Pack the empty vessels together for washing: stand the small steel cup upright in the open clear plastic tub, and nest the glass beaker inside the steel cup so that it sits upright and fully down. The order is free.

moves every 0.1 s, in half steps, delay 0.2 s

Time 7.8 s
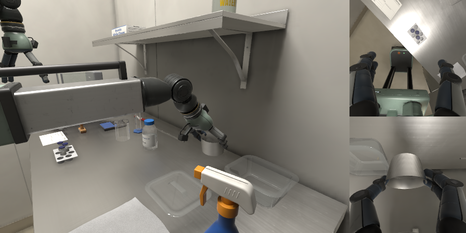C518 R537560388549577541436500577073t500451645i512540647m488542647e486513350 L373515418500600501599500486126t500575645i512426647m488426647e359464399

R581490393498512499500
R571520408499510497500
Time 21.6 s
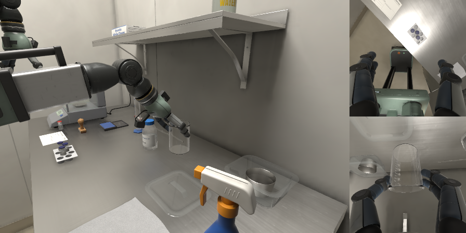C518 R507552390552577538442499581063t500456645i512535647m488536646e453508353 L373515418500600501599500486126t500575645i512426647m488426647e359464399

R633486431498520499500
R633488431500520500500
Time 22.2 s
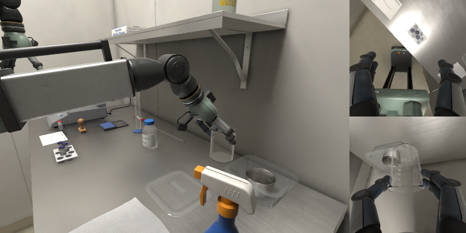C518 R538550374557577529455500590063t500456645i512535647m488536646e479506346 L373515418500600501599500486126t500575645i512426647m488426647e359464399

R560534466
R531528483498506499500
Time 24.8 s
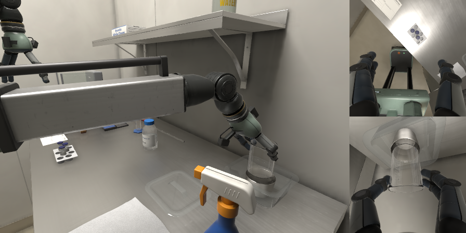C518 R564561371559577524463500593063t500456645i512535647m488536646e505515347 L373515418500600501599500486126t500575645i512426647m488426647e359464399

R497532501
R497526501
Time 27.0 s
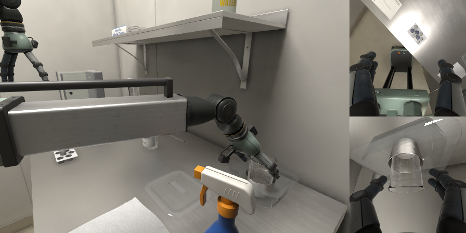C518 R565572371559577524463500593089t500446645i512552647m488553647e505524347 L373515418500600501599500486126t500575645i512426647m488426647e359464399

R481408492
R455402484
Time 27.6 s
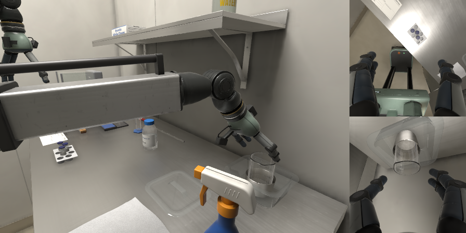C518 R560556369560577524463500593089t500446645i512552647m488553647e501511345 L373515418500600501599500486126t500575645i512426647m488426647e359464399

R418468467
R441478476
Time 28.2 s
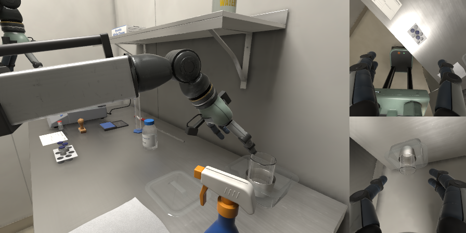C518 R541547361560577524463500593089t500446645i512552647m488553647e481504337 L373515418500600501599500486126t500575645i512426647m488426647e359464399

hold
hold
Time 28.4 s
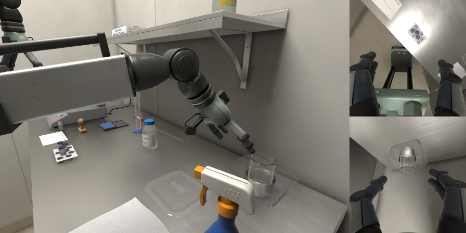C518 R541547361560577524463500593089t500446645i512552647m488553647e481504337 L373515418500600501599500486126t500575645i512426647m488426647e359464399

hold
hold
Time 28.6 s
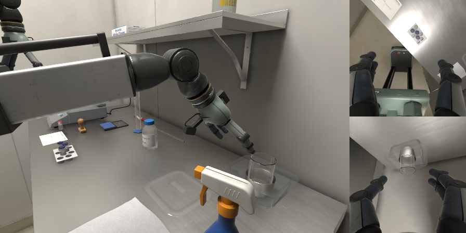C518 R541547361560577524463500593089t500446645i512552647m488553647e481504337 L373515418500600501599500486126t500575645i512426647m488426647e359464399

hold
hold
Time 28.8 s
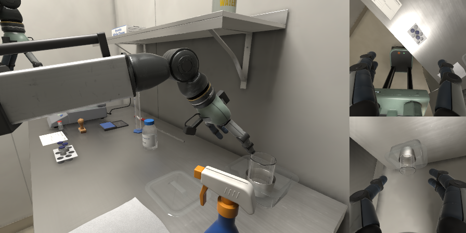C518 R541547361560577524463500593089t500446645i512552647m488553647e481504337 L373515418500600501599500486126t500575645i512426647m488426647e359464399

hold
hold
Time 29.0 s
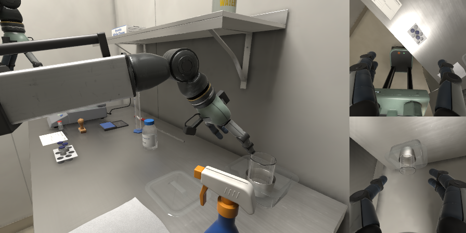C518 R541547361559577524463500593089t500446645i512552647m488553647e481504337 L373515418500600501599500486126t500575645i512426647m488426647e359464399

done
